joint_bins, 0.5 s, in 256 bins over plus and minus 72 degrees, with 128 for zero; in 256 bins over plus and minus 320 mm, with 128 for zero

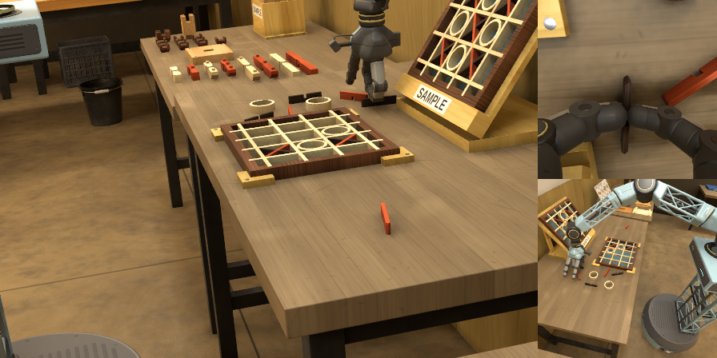R joints 24 75 45 68 -50 55 -55, 897 3 21, 1 9 -100, 18 98 9, 0, tips 0 -13 159, 30 121 160, 0 10 161, -30 124 157. Torso joints 624. Camera 142 -1736 508, 25 91 -34, 95 -30 -9

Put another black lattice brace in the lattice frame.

129 124 129 131 130 129 129 0 128 129 128 128 125 131 128 127 127 128 124 131 128
